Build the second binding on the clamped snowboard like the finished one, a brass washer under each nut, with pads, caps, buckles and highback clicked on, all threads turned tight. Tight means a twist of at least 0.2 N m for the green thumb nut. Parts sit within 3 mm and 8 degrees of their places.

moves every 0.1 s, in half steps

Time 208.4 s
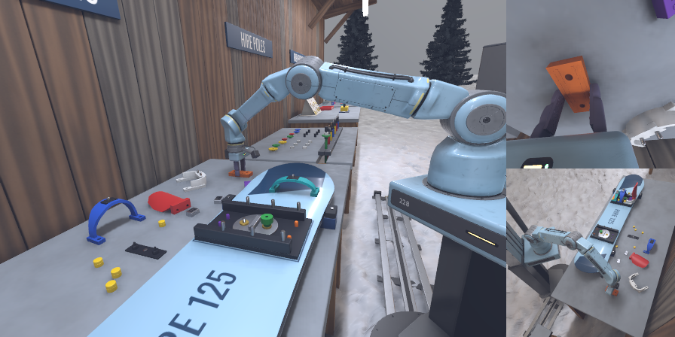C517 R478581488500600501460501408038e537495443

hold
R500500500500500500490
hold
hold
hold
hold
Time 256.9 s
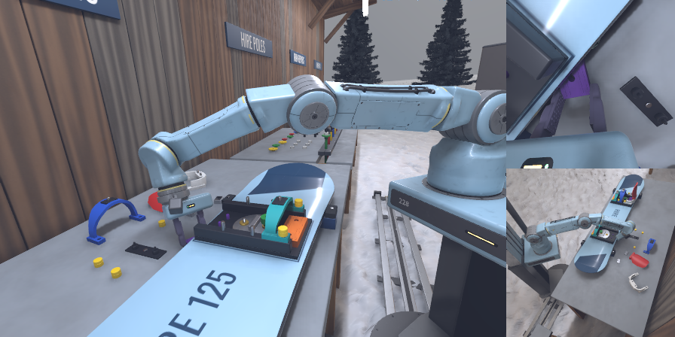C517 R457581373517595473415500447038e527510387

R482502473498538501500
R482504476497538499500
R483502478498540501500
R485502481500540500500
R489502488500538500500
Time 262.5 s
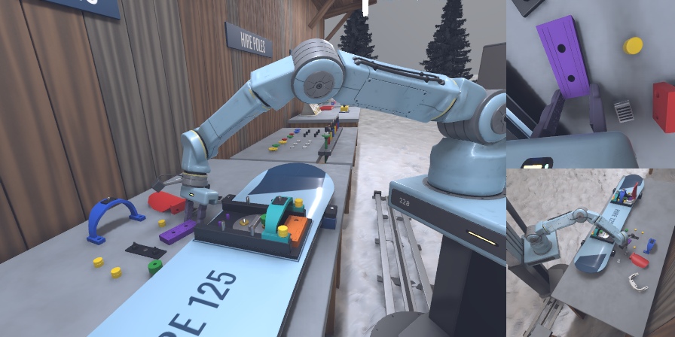C517 R452582398480595475422501563041e530495388

hold
R500500500
R498496501
R499490503
R500482504
R501478506
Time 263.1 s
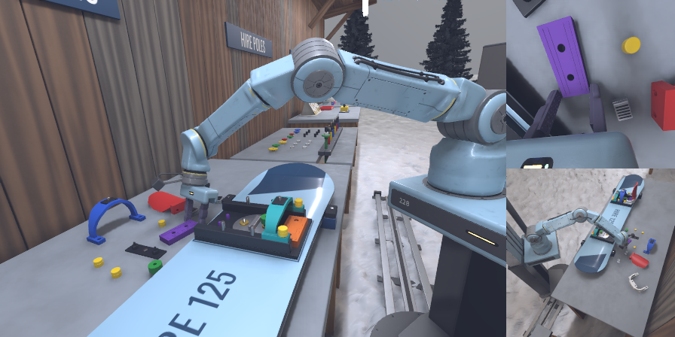C517 R452580399480595475422501563045e531494388

R501482506
R502490503
hold
hold
hold
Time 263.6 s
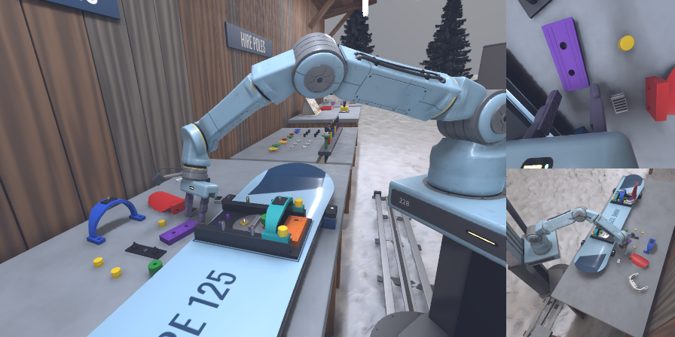C517 R452577399480595475422501563045e531492388

R500472496504490502500
R500446488507478505490
R501444481511462507500
R500464475514448508500
R498476471516440512500
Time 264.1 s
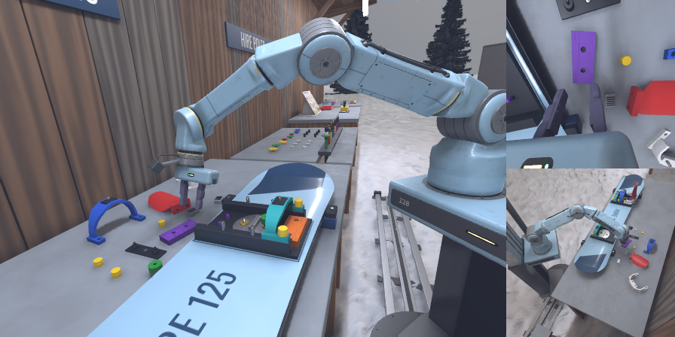C517 R452567395482596477406491534035e534486387

R499482470516436512500
R499488470518434511500
R499492470518434511500
R500496468515434510500
R499496470514434508500
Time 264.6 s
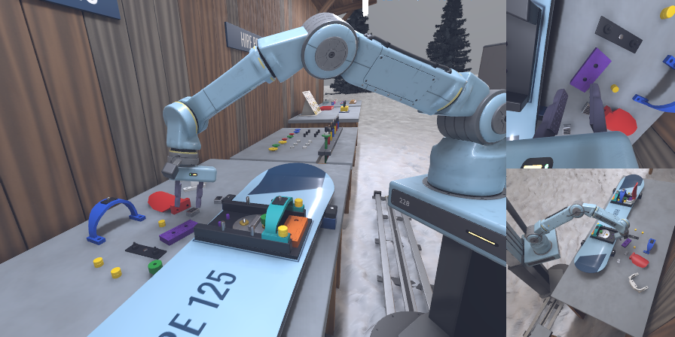C517 R452564387485597481406480471035e535484386

R499498470514434508500
R501498469514434508500
R500498468514432508500
R498498469514432508500
R499500470514432508500
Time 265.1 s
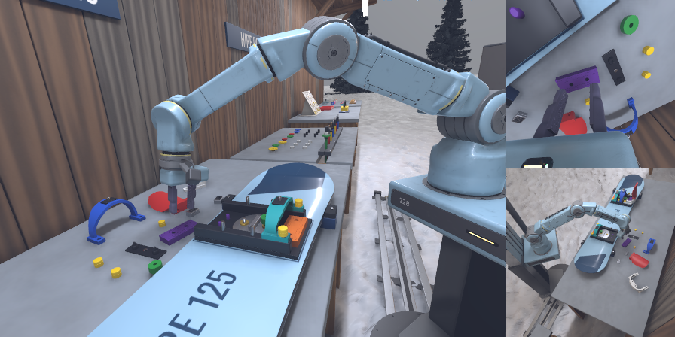C517 R452564379489598485444481420035e535484385

R499500470513432506500
R501498469512432505500
R501498469512432505500
R498498469512432505500
R498498469511432503500
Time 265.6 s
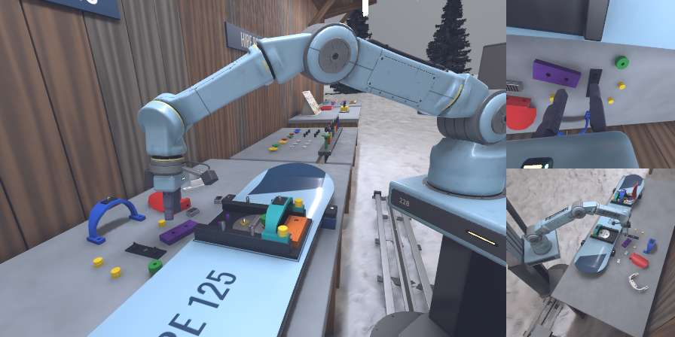C517 R452563371492599490504490401035e534487383

R499498470511432503500
R502498471509432504500
R499500470508432502500
R499500470507432501500
R499500470507432501500
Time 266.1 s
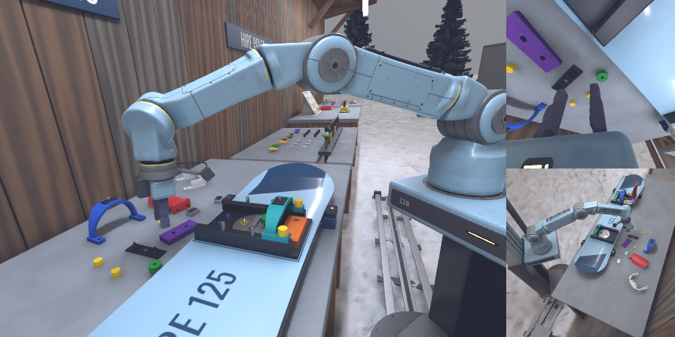C517 R452563363496600494563498423035e533492381

R499500470509430500500
R499506470509430500500
R499512470506434499500
R500518472504438500500
R498526476503446498500
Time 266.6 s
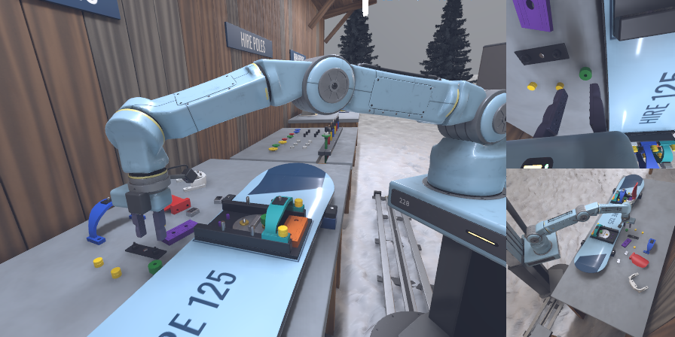C517 R452566355499600499596500474035e531501378

R499540482503462498500
R500548491502476499500
R501530497500488500500
R499510498
hold
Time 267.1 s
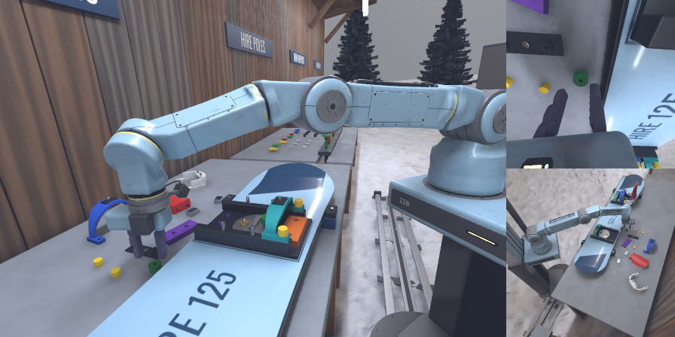C517 R452573353500600500599500489035e530510376

hold
R500518504
R501534506503500501500
R498536505
R497524502
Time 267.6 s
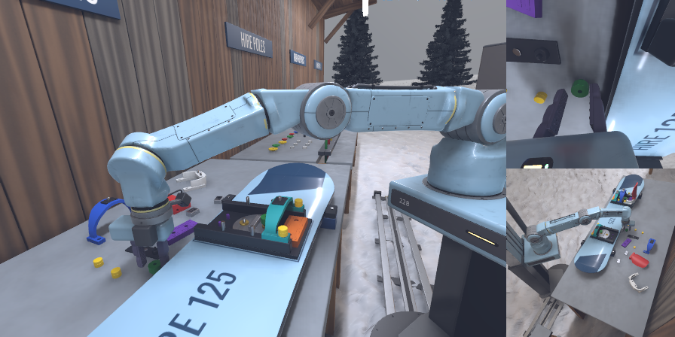C517 R452579354500600501599500489035e529512376

R497512502
hold
R500500500
R500500500500500500481
hold
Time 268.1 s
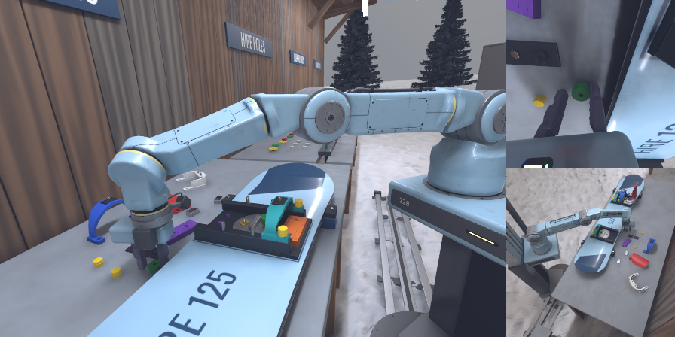C517 R452580354500600501599500489031e529514376

R500500500
hold
hold
hold
hold
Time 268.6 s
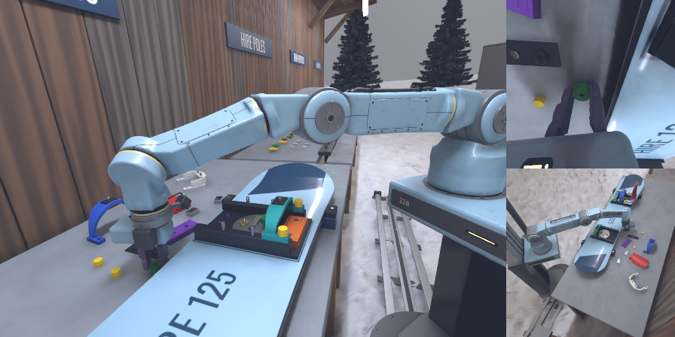C517 R452580354500600501599500489024e529514376

R500500500498500501490
hold
hold
hold
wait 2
R503470501
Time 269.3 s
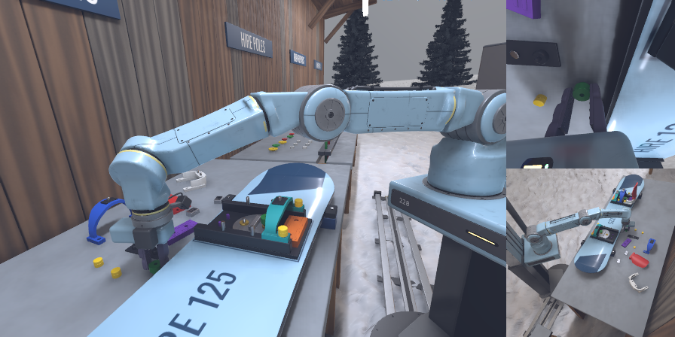C517 R452580354500600500599500489024e529513376

R506440503502496499500
R519424510500490500500
R532430516500484500500e529386507
R545440523501476502500
R554454527500472500500
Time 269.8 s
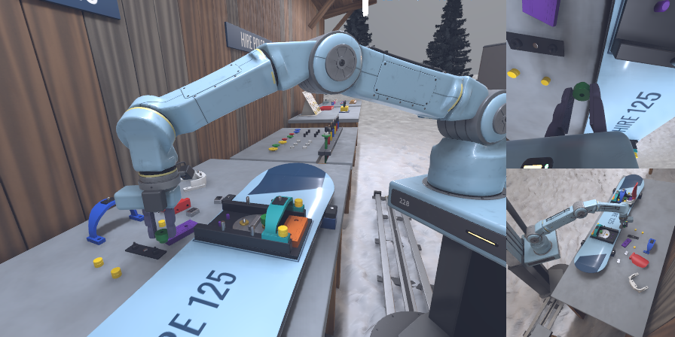C517 R458563357499600500600501501024e534489378

R562462532500468500500
R572466537500462500500
R582468539500456500500
R587468545501454502500
R587472545501454502500
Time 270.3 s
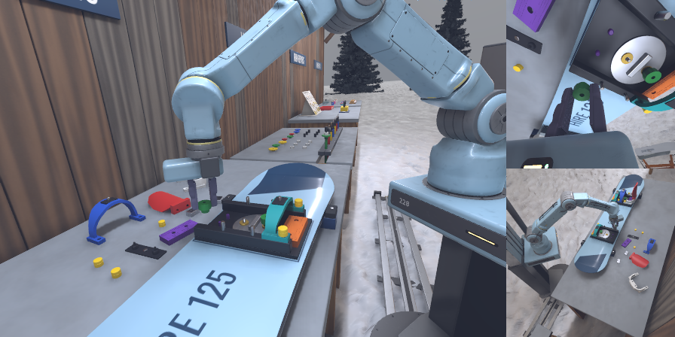C517 R478554368498600500593502537024e548462388

R580492540502456499500
R568514535502464499500
R543538524500478500500
R519546510500490500500
R504534502
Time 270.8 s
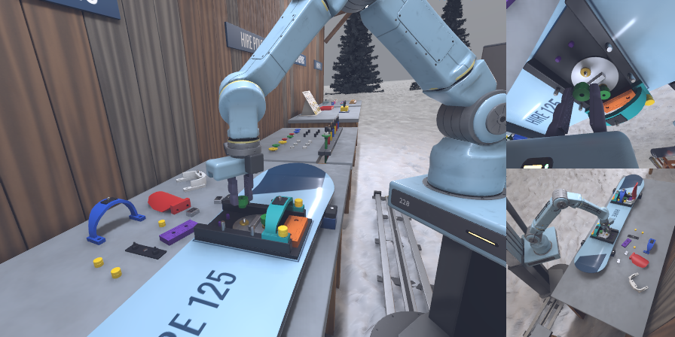C517 R492558376498600499579502561024e554454395

hold
hold
hold
R499502503501500497500
R500506504502500496500
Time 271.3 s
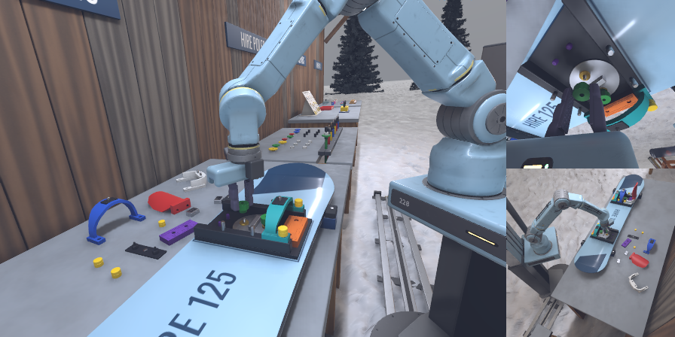C517 R492560376499600500579501561024e553455395

R499516503502500496500
R500522500
R500522500
R501518502
hold
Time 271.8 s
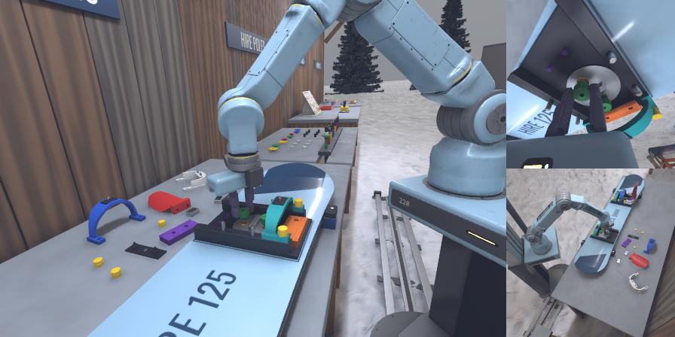C517 R492565376500600501579499562024e550458394

hold
hold
R500502500500528500500
R503502498500558500500
R503502494500586500500
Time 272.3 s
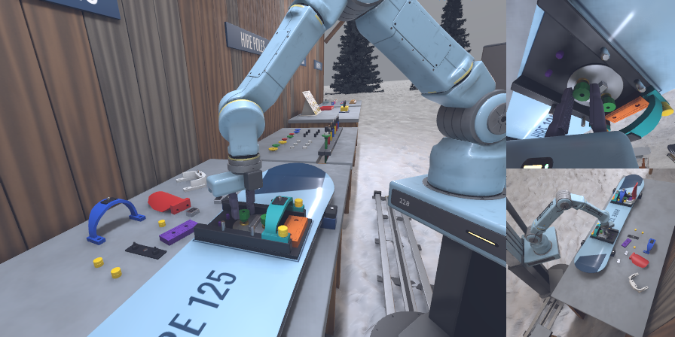C517 R493565376500600501590499544024e551457392

R502502492500604500500e511498450
R501502490501614502500
R500502491501618502500
R496502493499616503500
R493504492499616503500
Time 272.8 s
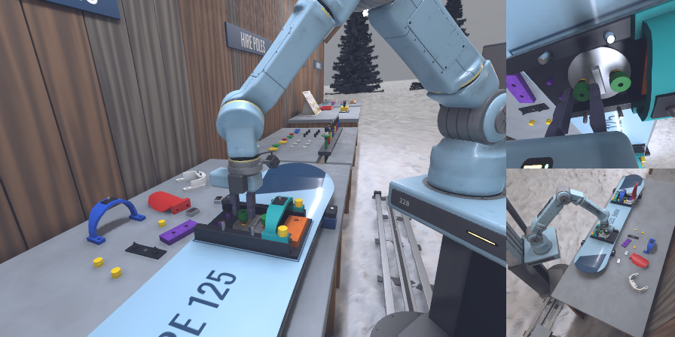C517 R493565372500600501584500446024e553458379

R491504496501618502500
R489504497500618500500
R488504500500616500500e504524447
R488504502500618500500e504528442
R487504505501618502500e502530451
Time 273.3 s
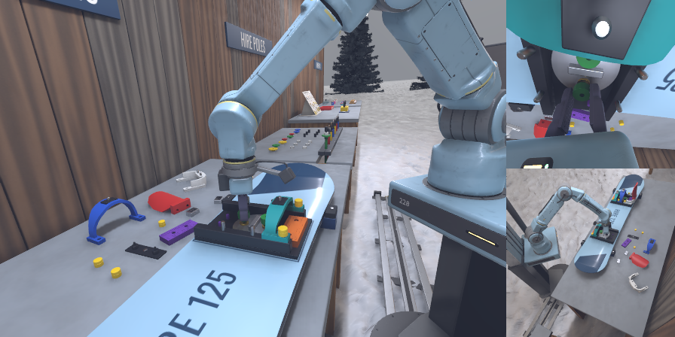C517 R490565370500600501492501400024e555463365

R486504508501616502500e500532456
R486504512501618502500e499534457
R487504514501618502500e499536457
R489504518501616502500e498536460
R492506518501618502500e499538462
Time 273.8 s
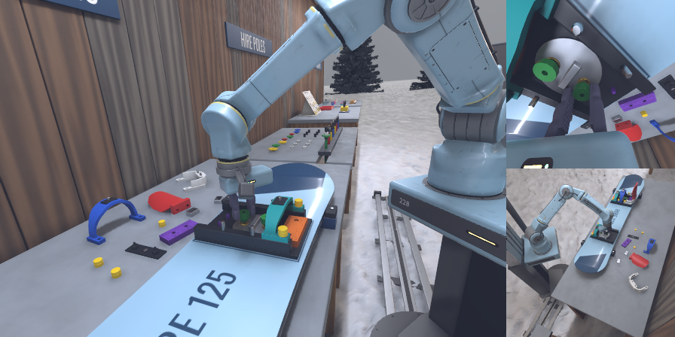C517 R488565371501600501408501460024e555472354

R494506522501616502500e500540463
R497506523501616502500
R498506522502614503500
R501506522502616503500
R503506521502618503500
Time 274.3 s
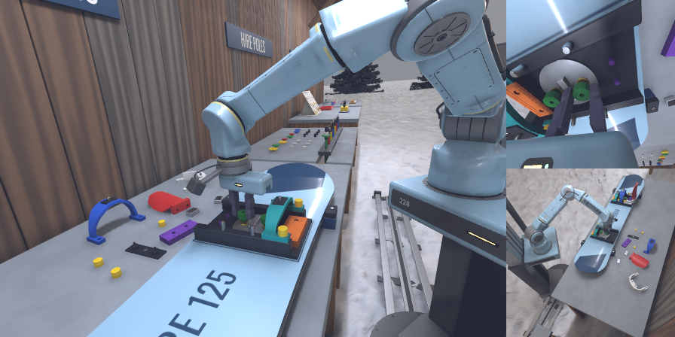C517 R488565374501600500421501561024e555481345

R506506519504618502500
R508506518504614502500e504554463
R510504517504618502500e506558462
R511504515504616502500e505558465
R510504513504616502500e505560468
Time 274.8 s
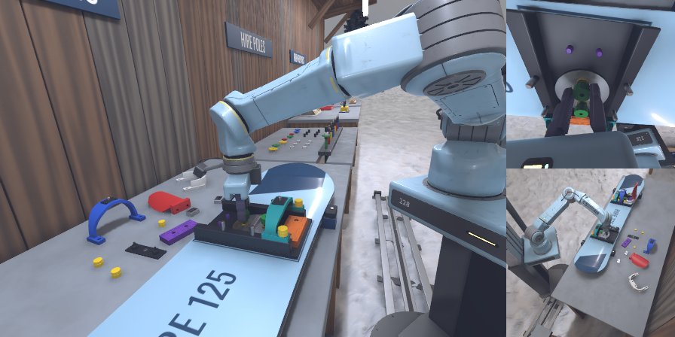C517 R490565376501600500516500599024e557494335

R510504510503618501500
R508504509503612501500
R504504511504570500500
R501504513504530500500
hold
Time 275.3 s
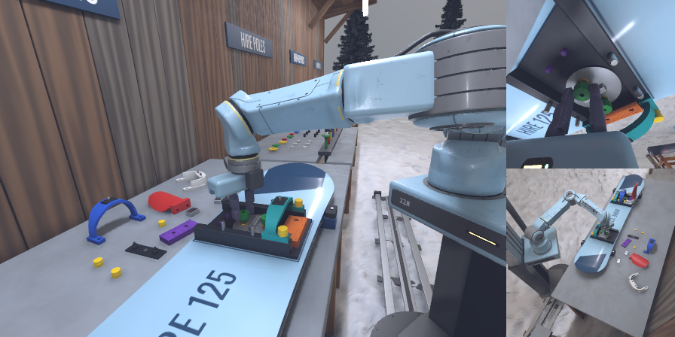C517 R492565374500600499578500562024e559503330

hold
R499504514504502500510
R499504514504502500507
hold
hold
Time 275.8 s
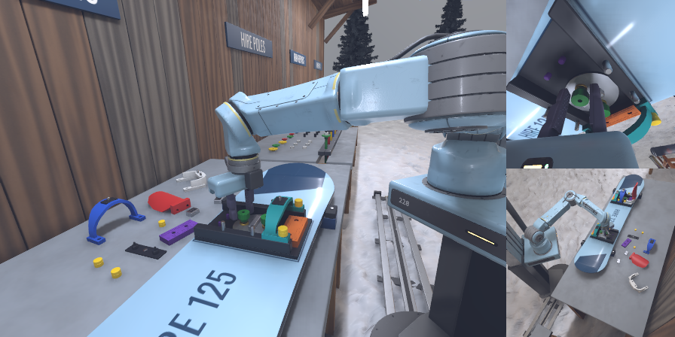C517 R492565377500600501579499561031e558504331

hold
R501500497500494500500
R502500492500482500500
R498500497500452500500
R492500502500424500500
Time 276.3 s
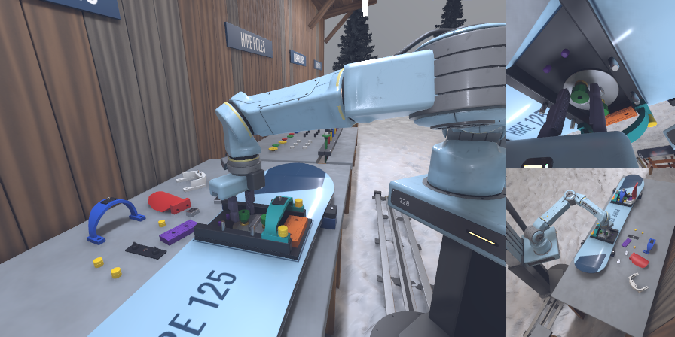C517 R492565375500600501567499574031e559502331

R487500505499402498500
R486500503501392497500e489456529
R484500500500390500500e491458528
R486500496500390500500e492458530
R485498495500388500500
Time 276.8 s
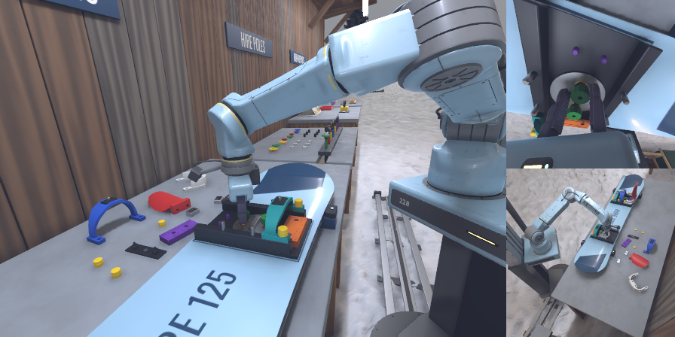C517 R489565376500600501476499597031e556490338

R486500492501386497500
R490500487501390497500
R492500486500390500500
R496498484500390500500
R497500483502388499500e498466529
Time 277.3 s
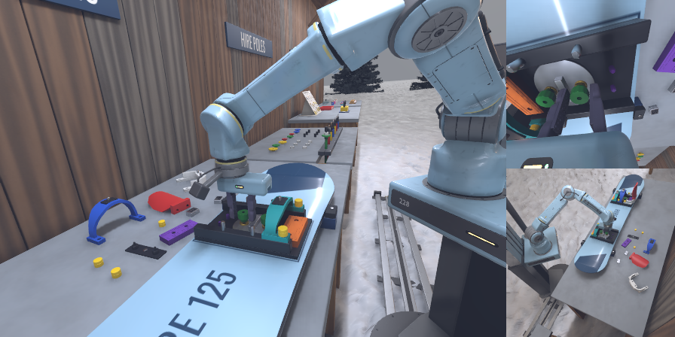C517 R486565373500600501403499526031e555478348

R502500483501390497500e499470526
R505500484501386497500e499468531
R508500486500386500500e501466534
R511500487500388500500
R513498490502388499500
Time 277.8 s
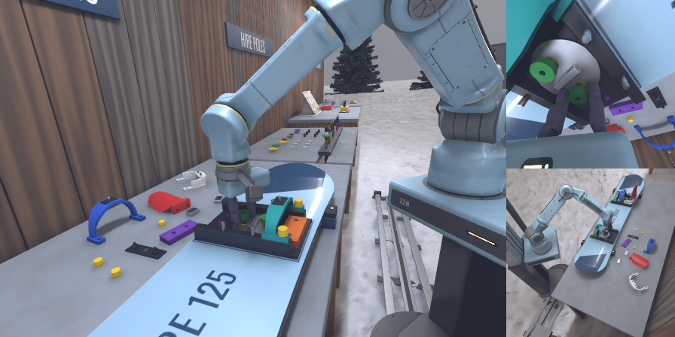C517 R487566369500600501430501429031e555469356

R514498492501390497500
R515500494499388498500
R515500498500388500500
R514500501502390499500
R514498504502388499500
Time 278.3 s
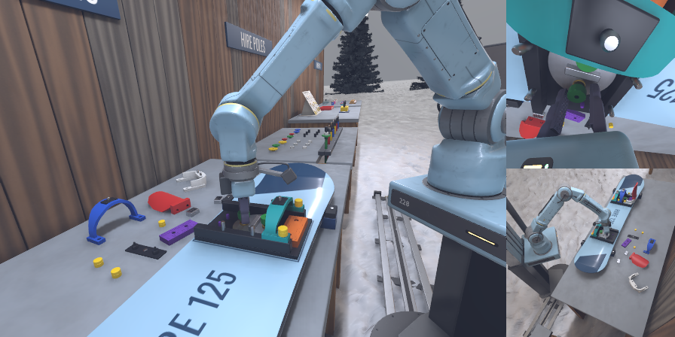C517 R491566369500600502526501404032e555462368

R513498506500390500500e497482543
R512500509500388500500e495484544
R507500512500390500500e493488548
R504500516500388500500
R502500515502388499500
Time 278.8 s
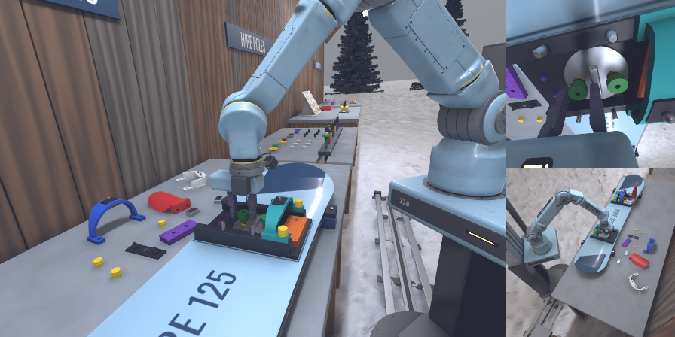C517 R494566372500600501597500474031e553458381

R499498514502388499500
R495498515500388500500
R494500513500398500500
R495500507500434500500
hold
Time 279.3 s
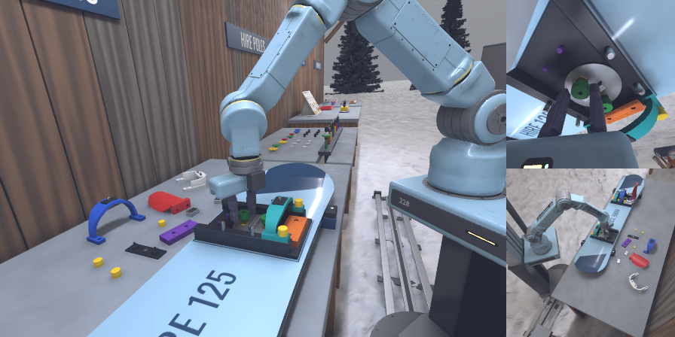C517 R493565375500600501579499561031e551458393

R497500499500498500500
hold
hold
R494500494
R492500491500504500468
hold
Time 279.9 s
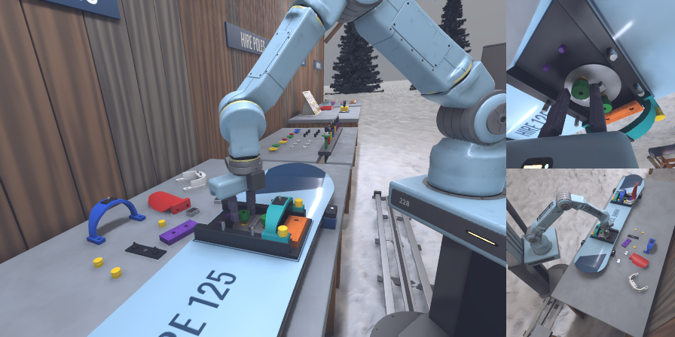C517 R493565375501600502579498561028e550458393

R492500491
hold
hold
hold
R492500491498506501500
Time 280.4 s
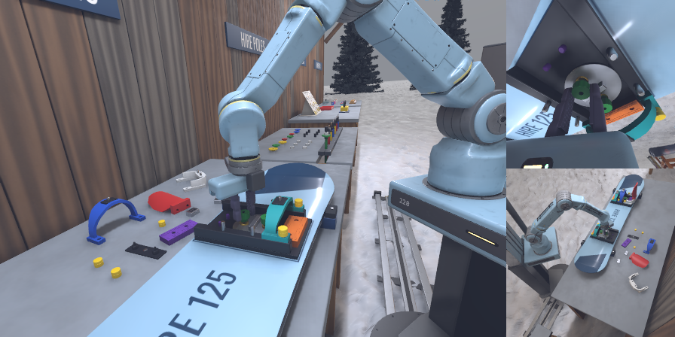C517 R493565375501600502579498561024e550458393

R493500488498528501500
R495500487499556503500
R496502484499584503500e509498456
R496502481499606503500e511502446
R494502481499616503500e511504446
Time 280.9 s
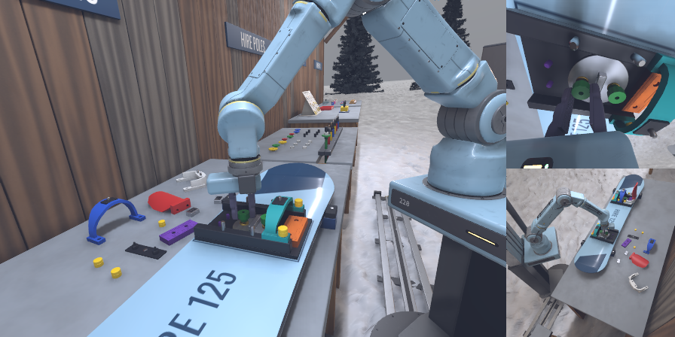C517 R493565373501600502600499496024e552458385

R492502482499618503500e511506446
R491502484499616503500e509508447
R491502484499620503500
R490502487500618504500
R490502490499616503500
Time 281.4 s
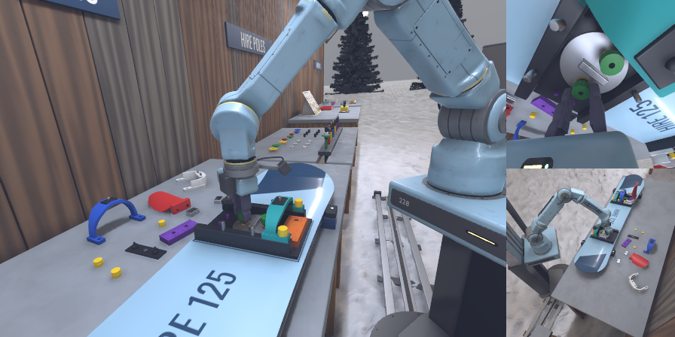C517 R491565370501600501545501411024e553460373

R488502491499620503500
R489504493501620502500
R490504494501618502500
R491504496499620503500e506532446
R493504499499618503500e506534446
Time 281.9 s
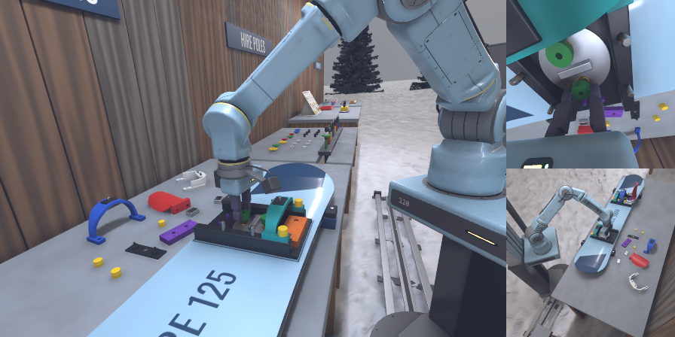C517 R488565371500600502442501418024e554467360

R493504499498618501500
R496504500498620501500
R497504502498618501500
R498504501499620503500
R498504501499618503500
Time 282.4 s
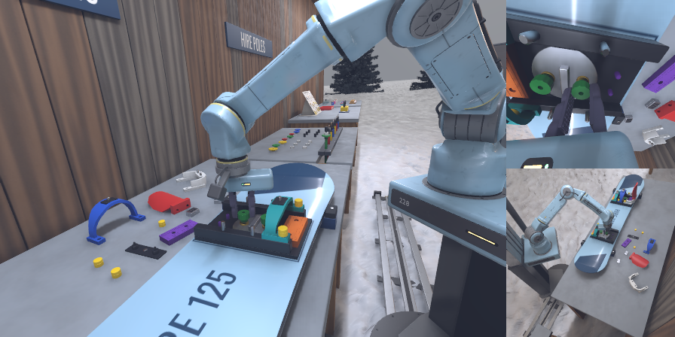C517 R487565374501600502401501512024e555475350

R501504502498620504500e507544455
R503504501498618505500
R502504499500620504500
R503504498500620504500
R503504498500620504500
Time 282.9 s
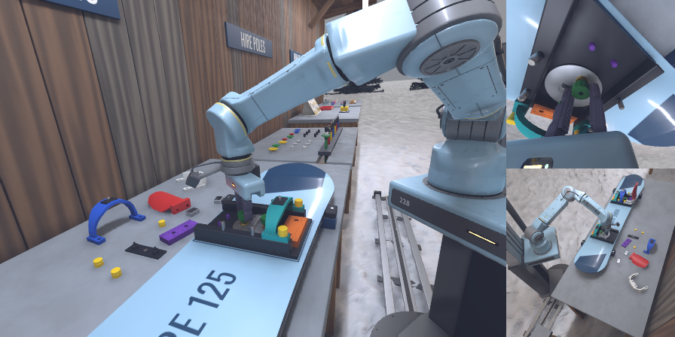C517 R490565376502600501464500593024e556486340

R502504496501618506500
R502504495503618505500e511564459
R502504495503618505500
R501504493503620505500
R501504493502610503500
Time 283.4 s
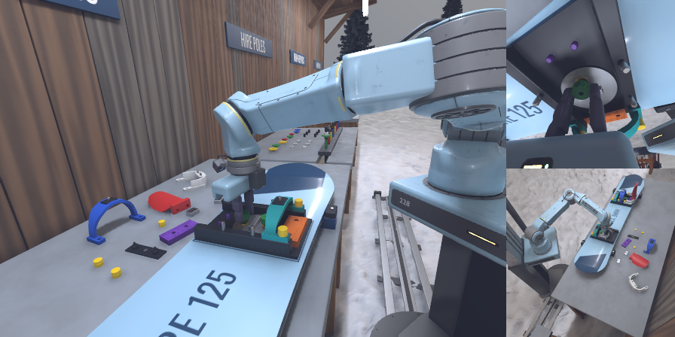C517 R493565374502600500564499577024e559500332

R495504496502570503500
R493504499502528503500
hold
hold
R492504502502504503510
R492504502502504503507
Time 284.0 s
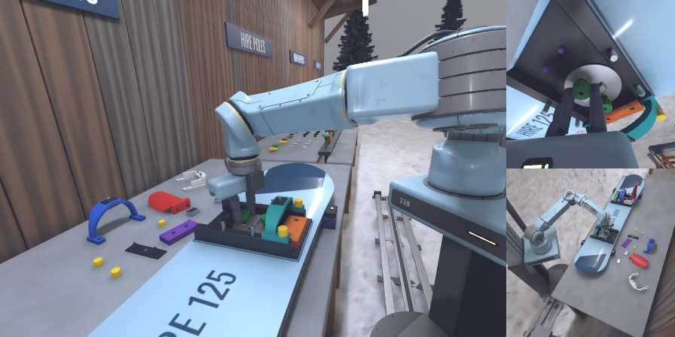C517 R493565374501600500579499562024e559504330

hold
hold
hold
hold
hold
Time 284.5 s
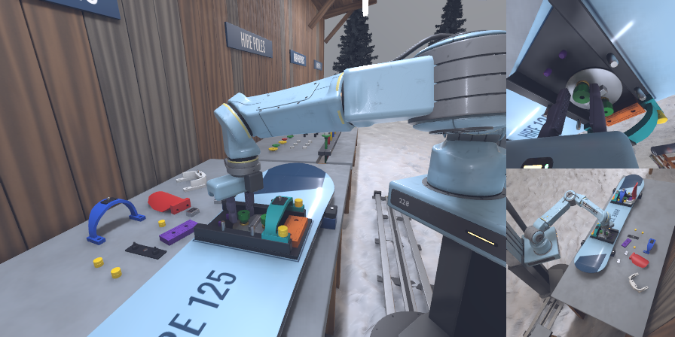C517 R492566375501600501579499561031e559504330

hold
R501498497501498502500
R503498498500492500500
R503498501500470500500
R497500506500436500500
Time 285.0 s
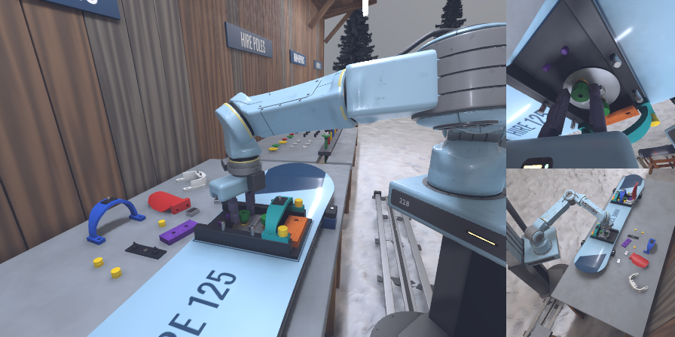C517 R493566375500600501568499573031e559503330

R491500505500410500500
R489500504500396500500e491458524
R486498503500392500500
R484500500502388499500
R486500496501388497500
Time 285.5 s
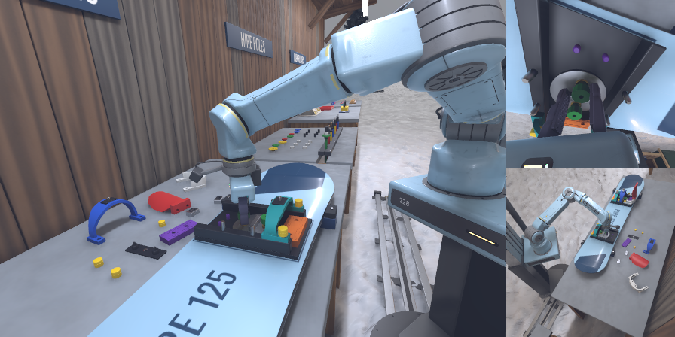C517 R489566376500600502476498597031e557491337

R487500494499390498500
R487498489499388498500
R490498487500388500500
R492500486500390500500e496468530
R494500485500388500500
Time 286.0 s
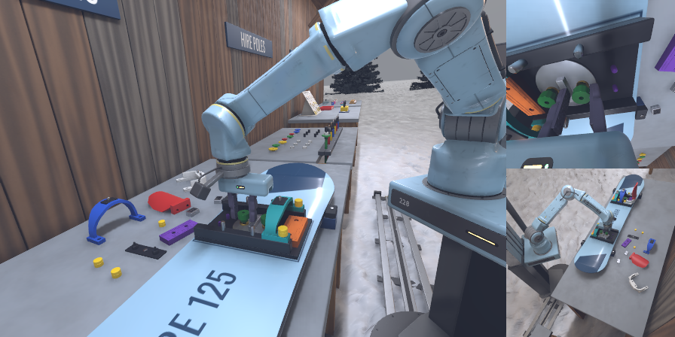C517 R487566373500600501404499527031e555479346

R498500485502388499500
R501498486502390499500
R505500485501388497500
R508500486501386497500
R509500488500388500500e500470532
